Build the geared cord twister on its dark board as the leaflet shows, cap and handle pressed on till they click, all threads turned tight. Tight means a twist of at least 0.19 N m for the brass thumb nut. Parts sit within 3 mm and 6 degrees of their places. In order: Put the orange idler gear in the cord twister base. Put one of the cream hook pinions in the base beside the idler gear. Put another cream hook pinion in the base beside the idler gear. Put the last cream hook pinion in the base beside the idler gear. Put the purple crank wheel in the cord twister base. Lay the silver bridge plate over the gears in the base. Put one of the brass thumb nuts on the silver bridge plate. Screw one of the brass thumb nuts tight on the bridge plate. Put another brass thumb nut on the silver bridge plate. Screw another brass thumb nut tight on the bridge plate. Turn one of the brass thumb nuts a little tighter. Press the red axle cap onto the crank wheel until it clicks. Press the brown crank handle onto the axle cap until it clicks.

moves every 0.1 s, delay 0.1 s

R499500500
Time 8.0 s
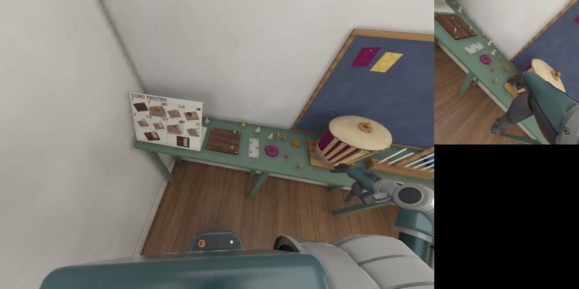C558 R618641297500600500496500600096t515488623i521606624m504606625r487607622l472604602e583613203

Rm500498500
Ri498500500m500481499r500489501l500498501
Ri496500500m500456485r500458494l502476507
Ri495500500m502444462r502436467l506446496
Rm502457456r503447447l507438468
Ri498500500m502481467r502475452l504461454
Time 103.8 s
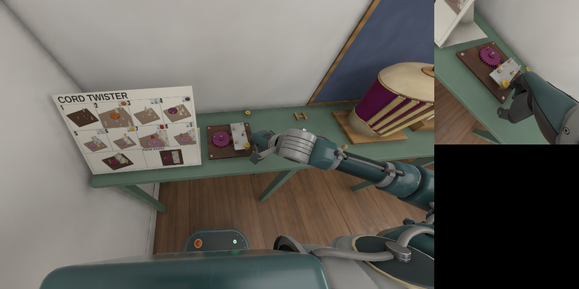C558 R538627322501600500466500594024t515521625i514575625m507543574r490540566l478539559e618571260

R476500506i501498500e487516520
R483500519i500501501
R497500521
R510500517
R521499505500500500500i500502500
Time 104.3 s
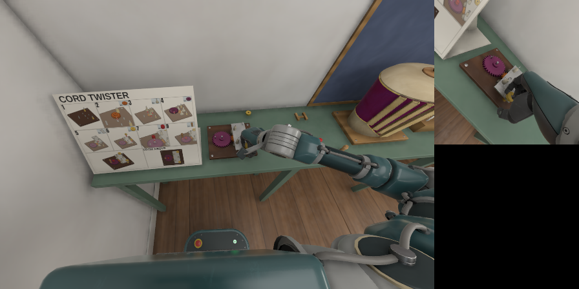C558 R532627329501600500465500594023t515521625i516574626m507543574r490540566l478539559e614577268

R526500494i499500499
R519500481i499495499
R506500473i500490499
R488499477i501490499
R476500488
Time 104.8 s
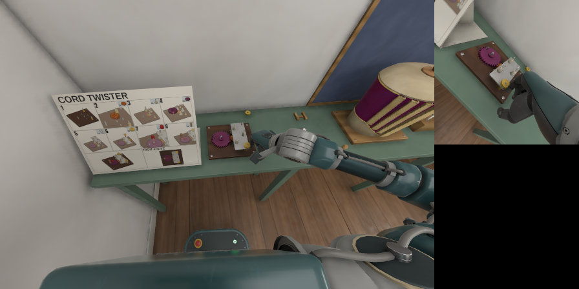C558 R538627322501600500465500594023t515521625i514575625m507543574r490540566l478539559e618570260

R475501506i501499500
R482501518i500502501
R497499521
R509499518
R511500511i499504500
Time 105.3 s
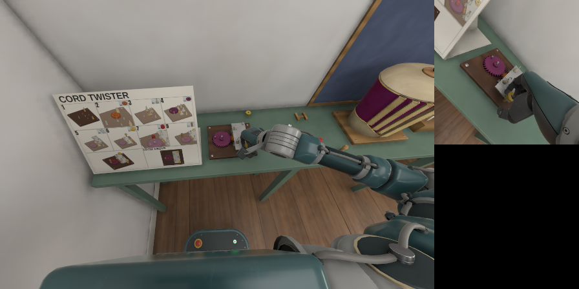C558 R531627328501600500464501593022t515521625i516572626m507543574r490540566l478539559e614577268

R509500505
hold
hold
R498491501i500496500
R496483505500499499500
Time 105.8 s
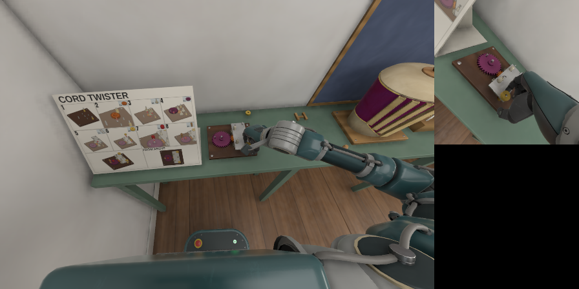C558 R533627330501600500465501594025t515521625i514577625m507543574r490540566l478539559e614576267

R496476508501496499500i500495500
R497475509501493498500i500499500
R499478509502489497500
R500483510503485496500
R501488513504483495500
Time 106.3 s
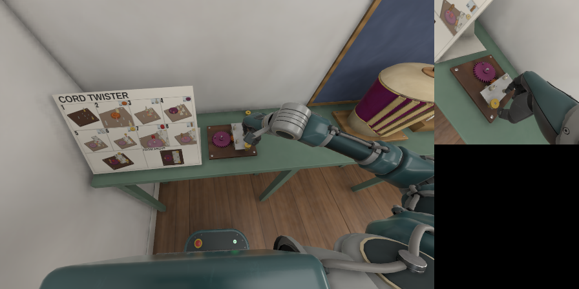C558 R533615335505600503451500587023t515521625i515573626m507543574r490540566l478539559e614572271

R501491516504482495500e501490505
R501495519504481495500
R502497521505481495500
R502500521505481496500
R503502520505480496500
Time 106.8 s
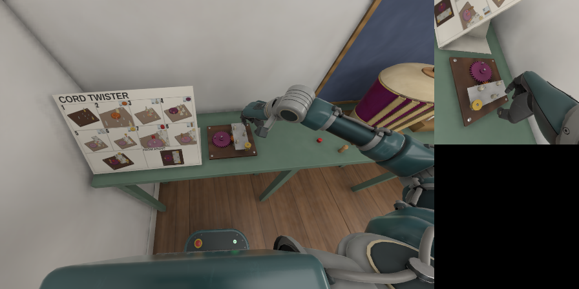C558 R534613345511599512427500569023t515521625i515573626m507543574r490540566l478539559e613570274

R503504519506480496500
R503505519506481497500
R503506519506481497500
R503506520506481497500
R503506520507481498500
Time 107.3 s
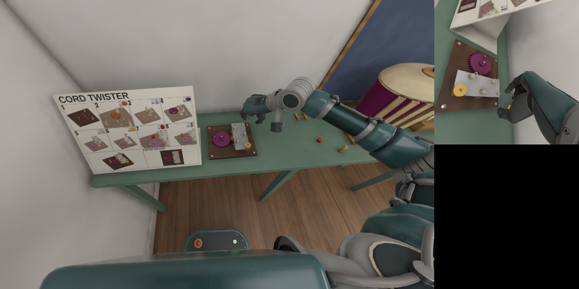C558 R536615356511596525408500540023t515521625i515573626m507543574r490540566l478539559e611570278

R503506519507481498500
R503506519507480498500
R503507520507480499500
R503508520507481500500
R504509520507481500500
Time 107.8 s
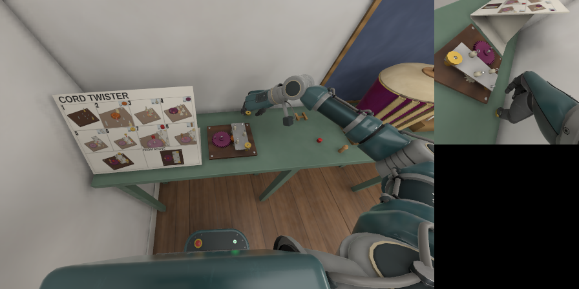C558 R538619368500592539400499503023t515521625i515573626m507543574r490540566l478539559e605574283

R504509520507481500500
R503510521506481500500
R503511522506482500500
R502510522505484501500
R500508520504488501500
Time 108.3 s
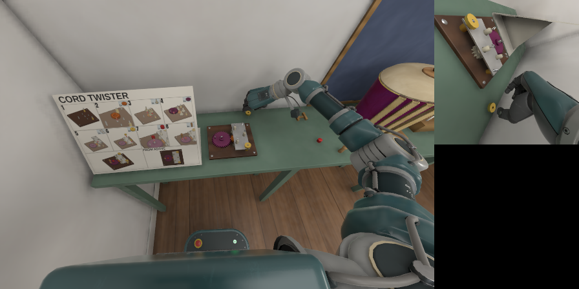C558 R540624380485588546404500470023t515521625i515573626m507543574r490540566l478539559e596579292

R499505516502492500500
R499502509
hold
hold
hold
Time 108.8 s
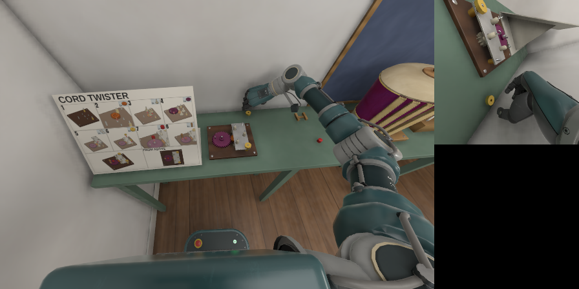C558 R540626384482587546407500464023t515521625i515573626m507543574r490540566l478539559e591579296

R500505498
R501511498501501500500
R501517498
R500520498500501500500e497505500
R499518498
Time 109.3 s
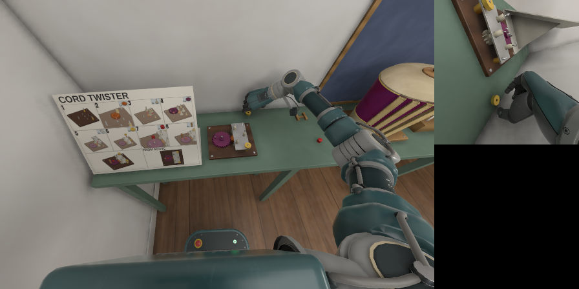C558 R540632384482587547406500465023t515521625i515573626m507543574r490540566l478539559e590582295

R499512499
R499506499
R499502499
hold
Rt500503500i500496500
Rt500506500i500494500
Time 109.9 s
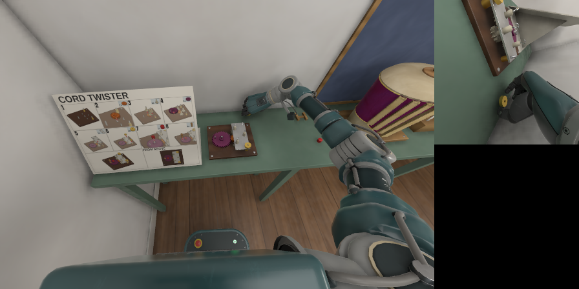C558 R540636384482587547406500465023t515521625i515573626m507543574r490540566l478539559e589583295

Ri500494500
Rt500505500i500494500
Rt500505500i501494500
Rt500505500i501494500
Rt500501500i500498500
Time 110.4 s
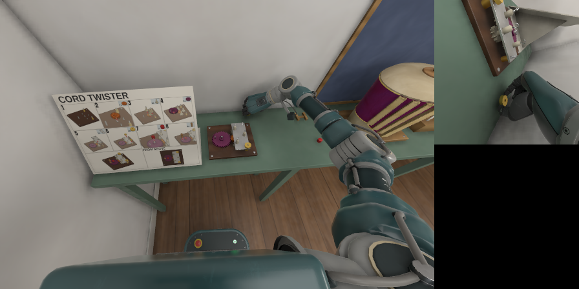C558 R540636384483587547406500465012t515527625i515566626m507543574r490540566l478539559e589583295

Rt500505498i500494498r500500499
Rt501509497i501490497m500500497r500500497l501500498
Rt501513496i502488496
Rm500500497r500500497l501500497
Ri502488497m500500497r500500497
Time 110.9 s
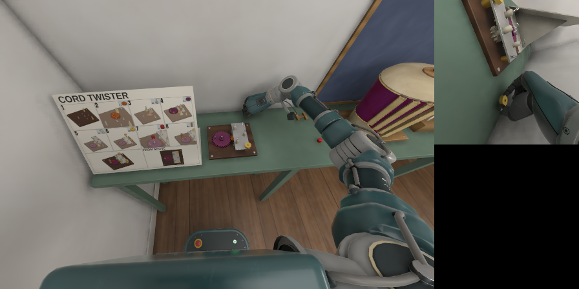C558 R540636384483587547406500465010t515528624i515564625m507543572r490540564l479540557e589583295

Rm500500497r500500497l500500498
Rm500500497r500500497l500500498
Rm500500497r500500497l500501498
R499498499
R499491499m500500497r500501497l500501498
R499483498
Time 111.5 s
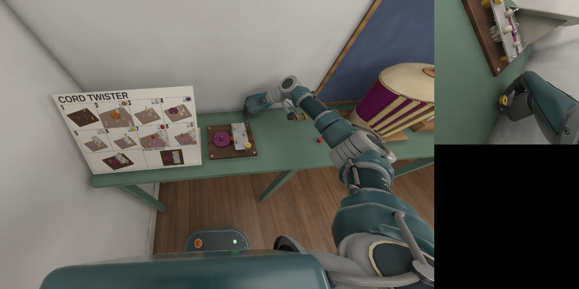C558 R540636384482587547406500465010t515529624i515564626m507544567r490540559l479540554e589583295

R499477493501503499500m500500497l500501498
R499476486501506499500
R497480479501510500500m500501498r500501499
R495484475501513501500
R493487477500516500500
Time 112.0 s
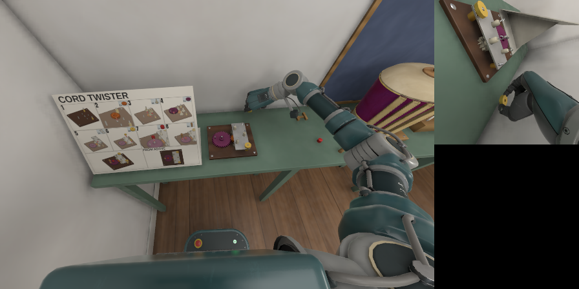C558 R540625378488586550403501475010t515529624i515564626m507544563r490541557l478542551e600579287

R492486482500517500500r499502499l500500499
R490487487500518501500
R490488489499518501500
R490490489499518500500e507491496
R490490489500519500500e505493497
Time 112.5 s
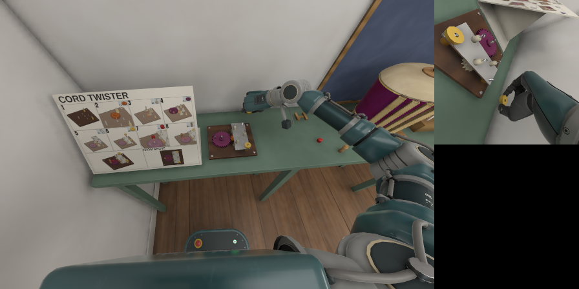C558 R537620371502586551400501503011t515529624i515564626m507545563r490543556l478542551e606576282

R490492488500519501500e503497497
R489494487499519501500
R490497487499519500500
R490499487500518500500
R490502488500516500500
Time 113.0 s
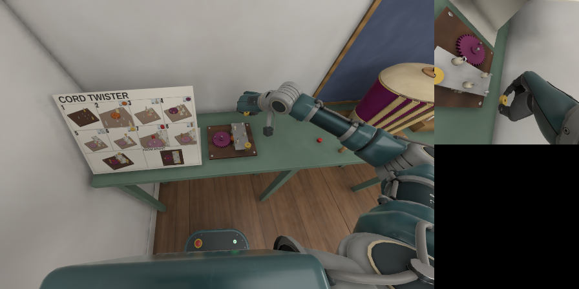C558 R532617365520587546408500539011t515529624i515564626m507545563r490543556l478542551e606576282

R491505490500514500500
R493506493500511500500
R495507494500508500500
R497504496
hold
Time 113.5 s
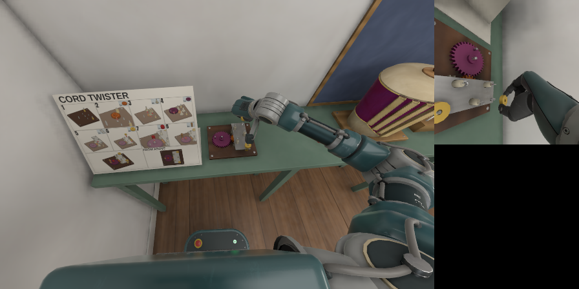C558 R529620361528587541418500557011t515529624i515564626m507545563r490543556l478542551e603581282

hold
hold
R499501499501500500500
R499503499502500501500
R500505499503500501500
R500505499504500501500
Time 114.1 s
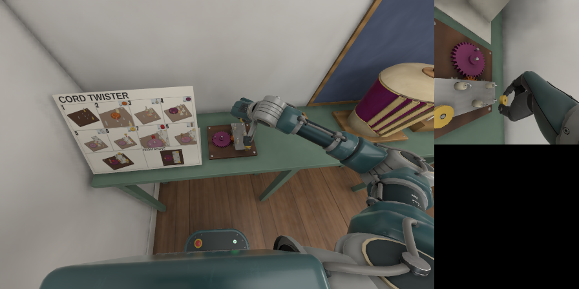C558 R529621361528586542418499557011t515529624i515564626m507545563r490543556l478542551e603581282

R499506499
R499506499
R499506499
R499505499
R499505499
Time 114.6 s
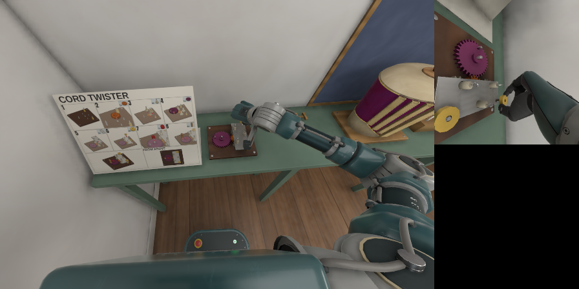C558 R529624361527585545418496557011t515529624i515564626m507545563r490543556l478542551e604584280

R499505499
R499503499
R499501499t502511498i502488496
hold
hold
Rt501508498i501492498
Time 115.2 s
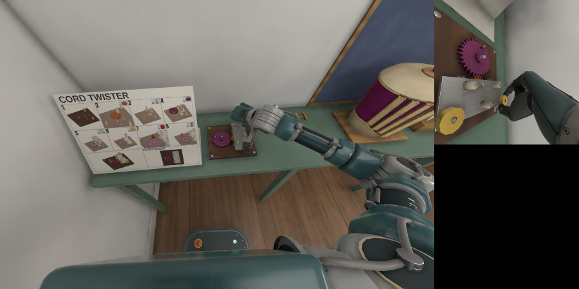C558 R529626361527585545418496557012t515528624i515564625m507545563r490543556l478542551e603584280

R499500499t500502499i500498499
R499499499t500499500i500501500
R499498500499500500500t500499500i500501500
R500498500496500502500t500498500i500502500
R500499501492499505500t500498500i500502500
R501499501488498507500t500494500i500507500m500499502r500499502l500499501
R501499501486498508500t500494500i500507500m500499506r500498504l500499503
R501499502485499508500t500496500m499499508r500499503l501498506
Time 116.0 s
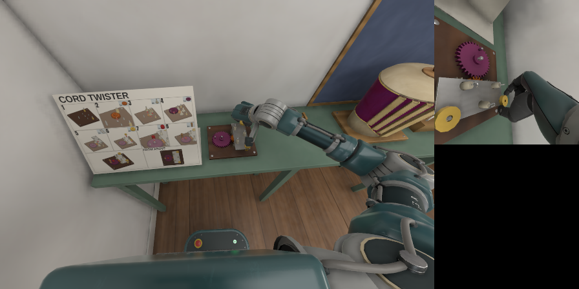C558 R529626361522591536417497556017t515524624i515568626m507544563r490543556l478541551e604582281

R500499502485499508500m499499507r500499506l501500504
R500499502485498508500m500500505l501500502
R500499502485498508500m500500504r500500504l500500502
R500499501487499507500r500500502
R501499500489499506500r500500502
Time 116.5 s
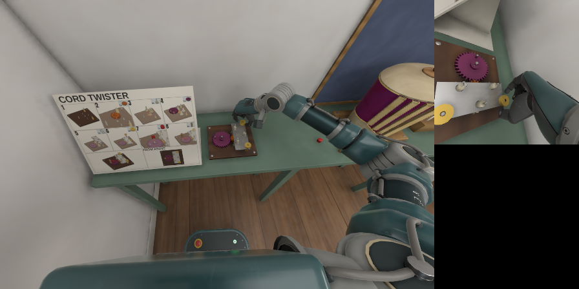C558 R529626361507599511416500554023t515520624i515573625m506543573r490541563l478540556e602579285

R505500496r500500502l500500502
R511500494497500501500r500500502
R518500496l501500501e510493492
R522499499500500500500r500499501l501500501
R523500494i500494499
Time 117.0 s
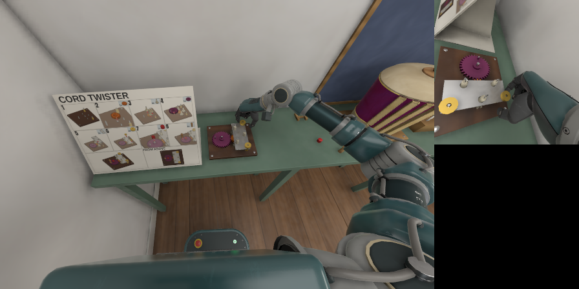C558 R533626360501600500415501553025t515520624i515578626m506543574r490541566l478540559e603578284

R519501484i500489499l500499501
R505501477i502484499
R488500476i503487499
R475500488
R474500504i500501500
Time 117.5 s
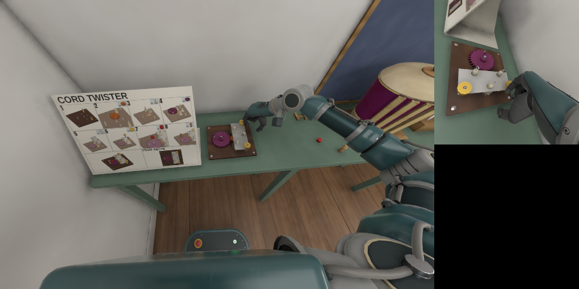C558 R538626354501600500416500554022t515520624i515571625m506543574r490540566l478539560e608575278

R484501516i500504501
R497500519i499504501
R512499516i499504501
R523499510i498501500
R525500496
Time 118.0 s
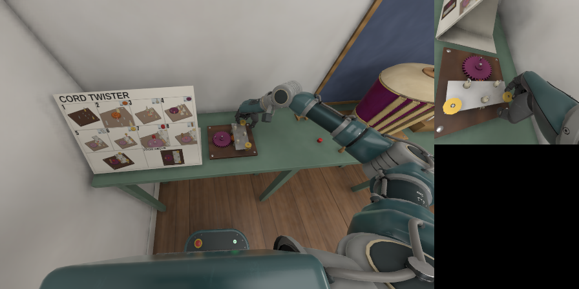C558 R534626360501600500415500553026t515521624i515580626m506543574r490540566l478539560e605577283

R519500484i500490499
R504500476i502487499
R488500476i503488499
R476500487i502493499
R475500503i501499500
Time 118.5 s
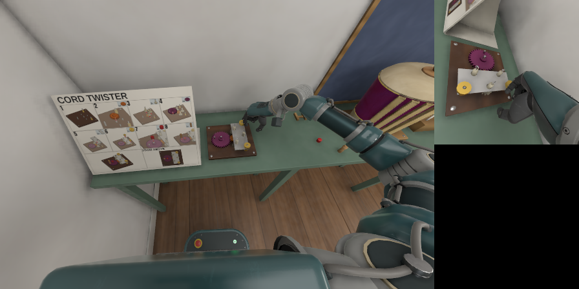C558 R537626353501600501416500554022t515520624i515571625m506543574r490540566l478539560e607577279

R484501515i500502501
R497500519i499503501
R512499516i499504501
R523499510i498502500e506493497
R525500496
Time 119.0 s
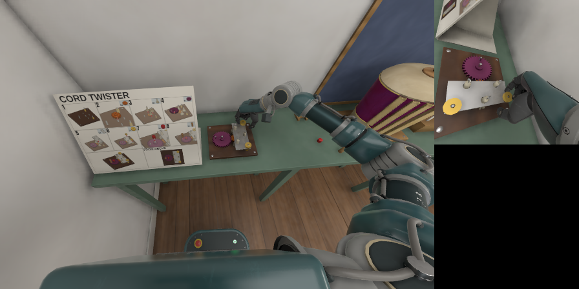C558 R533626359501600500415501553025t515521624i516577626m506543574r490540566l478539560e604578284

R520500484i499491499
R505500476i502487499
R489500476i502487499
R475500486i502491499
R475499503i501499500
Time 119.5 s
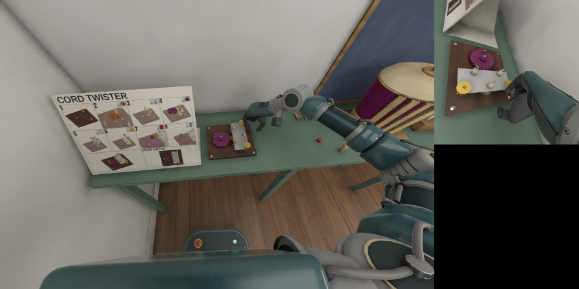C558 R538626354501600500416500554022t515520624i515572625m506543574r490540566l478539560e608575278

R484500515i500503501
R497500519
R512499517i499506501
R523499510i498502500
R525500496
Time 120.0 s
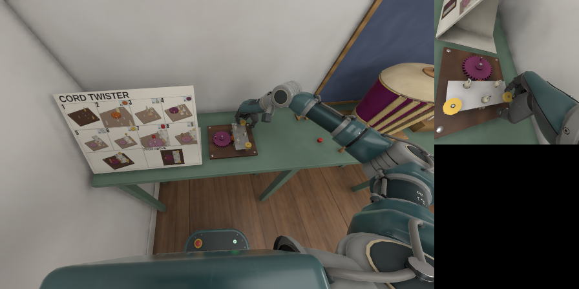C558 R534626360501600500415501553026t515521624i516580626m506543574r490540566l478539560e605577283

R520500483i500491499
R505500476i502487499
R489500476i502487499
R475500486i502491499
R475500503i501497500
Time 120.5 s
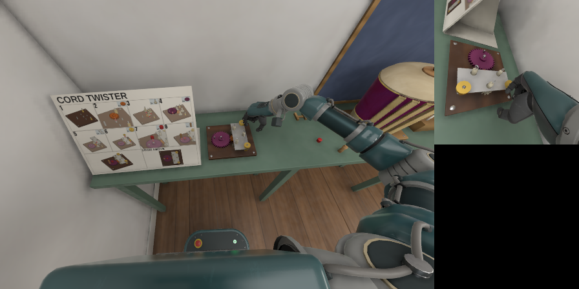C558 R538626354501600500416500554022t515520624i515572625m506543574r490540566l478539560e608576278

R484501515i500502500
R497500520i500504501
R512499516i499506501
R523499510
R525500496i499497500
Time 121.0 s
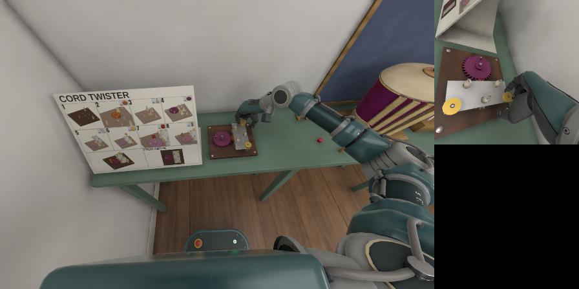C558 R533626360501600500415501553025t515521624i516577626m506543574r490540566l478539560e604578284

R520500484i499491499e516491483
R505500476i501487499
R489500475i502487499
R475500486i502492499
R475499503i501498500
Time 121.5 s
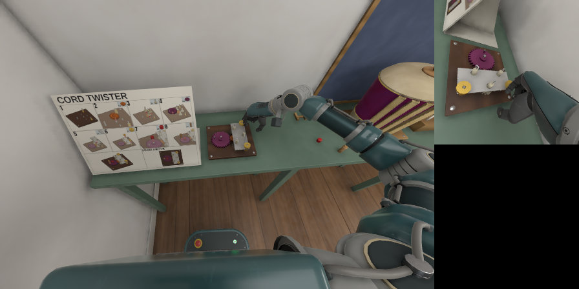C558 R538627354501600500416500554022t515520624i514572625m506543574r490540566l478539560e608576278

R484500515i500502501
R496500519
R501500514i499506501
R503500507
Ri499501500
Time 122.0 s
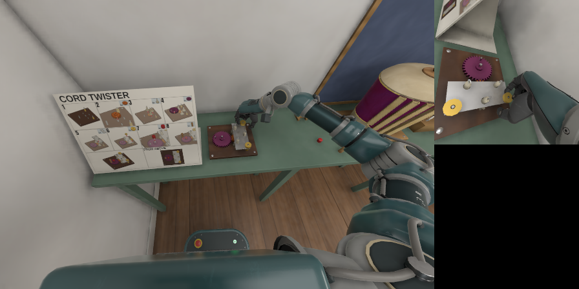C558 R532627360501600500415501553023t515521624i516574626m506543574r490540566l478539560e603578285

R502500499i499500500
R502500499i499498499
R511500502
R520500503i500496499
R523500495i500493499
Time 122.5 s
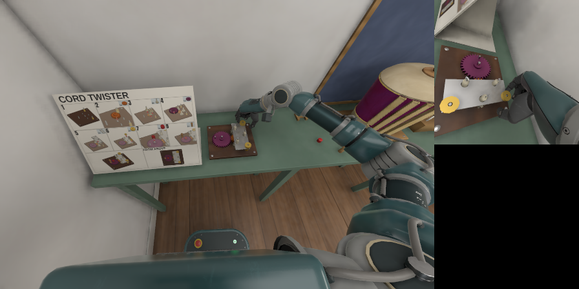C558 R535627360501600500415500553026t515521624i514580625m506543574r490540566l478539560e604578283

R518500484i501489500
R503500477i502488500
R487499478i502490500
R477499490i501498500
R475500504i500502500
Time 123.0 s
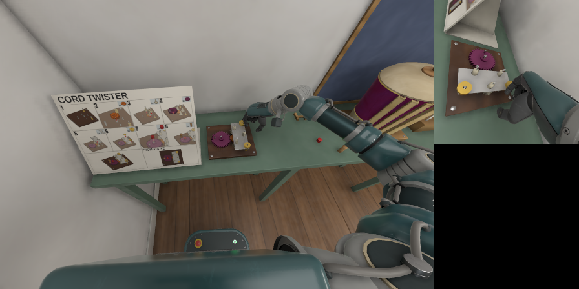C558 R538627354501600501416500554021t515520624i515570625m506543574r490540566l478539560e608576278

R484501514i500503500
R496500520i499506501
R512500518i499507501
R525500512i498505500e505493498
R527501496i498499499
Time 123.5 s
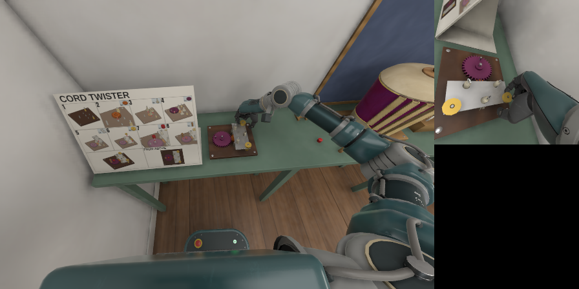C558 R534627361500600500415500553025t515521624i516579626m506543574r490540566l478539560e604578284

R521500483i499493499
R504499475i501490500
R487499476i502489500
R474500487i502493500
R472500504
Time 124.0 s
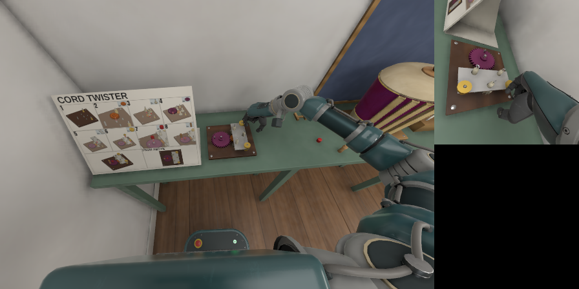C558 R537627353501600501416500554022t515520624i515572625m506543574r490540566l478539560e607577279

R483500516i501500500
R498500520i500502500
R514500517i499504500
R525500512i498505501
R528500498i498498500
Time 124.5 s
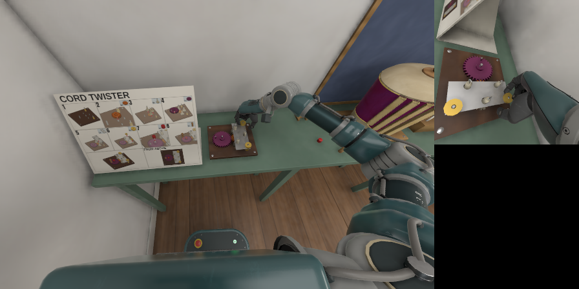C558 R534627361501600500415500553025t515521624i516579626m506543574r490540566l478539560e604578284

R521500483i499492500
R504499475i501490499
R487499476i502492499
R476499490i501497499
R474500504i500501500
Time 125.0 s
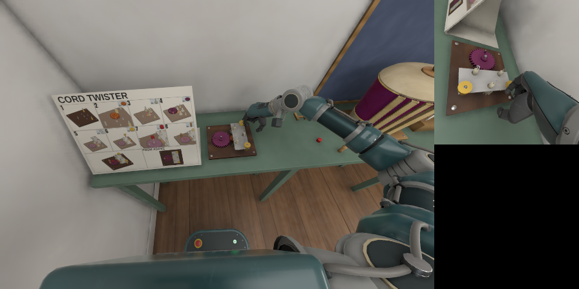C558 R538627354501600501415500553022t515520624i515572625m506543574r490540566l478539560e608576278

R484500516
R495500520i500504501
R502500514i499504501
Ri499502501
R502500500i499501500
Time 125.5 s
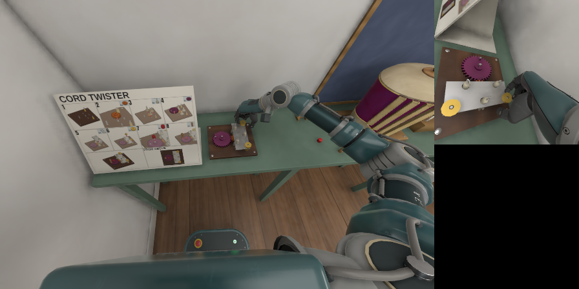C558 R532627360501600500415500553023t515521624i516574626m506543574r490540566l478539560e603579285

Ri499500500
Ri500498500
Rt500496501i500502501
Rt499487501i499513501
Rt500476500i500520500
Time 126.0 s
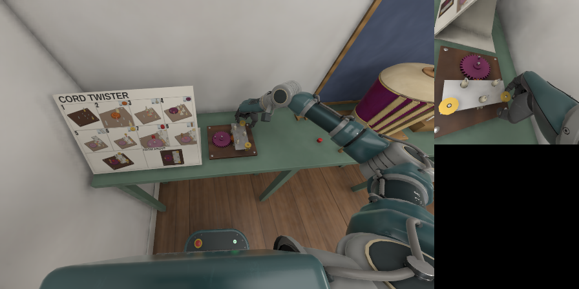C558 R532627360501600500415500553030t515516625i515579627m506543574r490540566l478539560e603579284

Rt500473498i500525497
Rt501479498i501518497
Rt500488498
hold
hold
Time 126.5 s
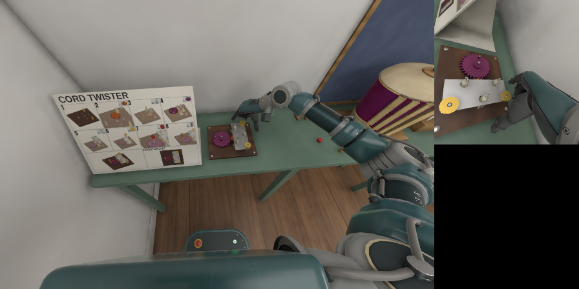C558 R532627360501600500415501553071t515488623i515605624m506543574r490540566l478539560e603579284

R497492501e500495503
R494486502t500507502i500498501
R494486503t500513502i499492502
R495491501500499500500t500515500i499489501
R497493501t500511498i500488500
R497494500500498500500t500508493i500493499
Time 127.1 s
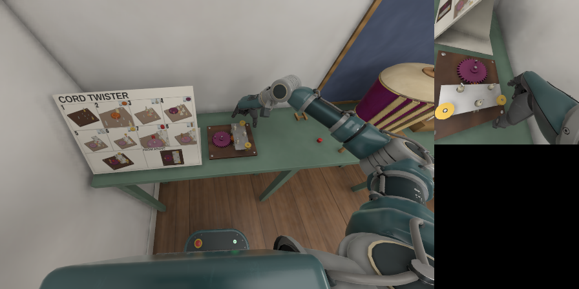C558 R530622361501600500415501553053t515501624i515595626m506543574r490540566l478539560e602577287

R497494501500498500500t500510487i500492491
R497495501500498500500t501511485i501489484
R497497500500497500500t501510488i501489483
R498498500500496500500t501507494i501490490
R499499500500496500500t500503498
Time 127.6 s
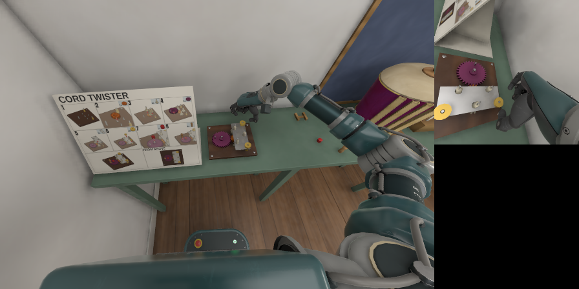C558 R529620362501600500413501549029t516517608i516578609m506543574r490540566l478539560e601577288

R499500500500496500500t500505499
R499501499500496500500t500501499i500499499
R499501499500496500500t500503499i500497499m500500499r500500498l501500499
R499502499500495500500t500502500i500498500m500501500r500500499l501500500
R499503499500494500500t500499500i500498500
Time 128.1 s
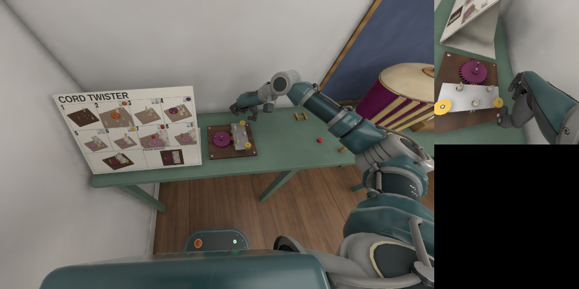C558 R529620362501600500409501542022t516521606i517572607m506543574r490540566l479539559e600577289

R499504499500493500500t500499500r500500501
R499504499501493499500t501500500i500499500
R500504499500494499500t500504500i500497499m500500499r500501499l500500499
R500503499500495500500t500501500i500499500m500499500r500501500l500501500
R500503499500495500500t500501500i500501500l500501500
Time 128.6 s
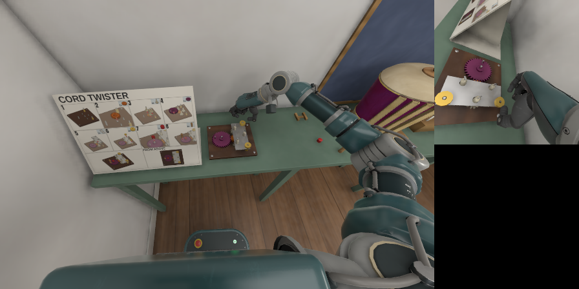C558 R529622362501600500405501533020t517522606i517570607m506544574r490540566l479539560e598578290

R499504499500494500500m500500501r500500501l500500501
R499504498500494500500
R499503498500495500500
R500503498500496500500
R499502499500497500500
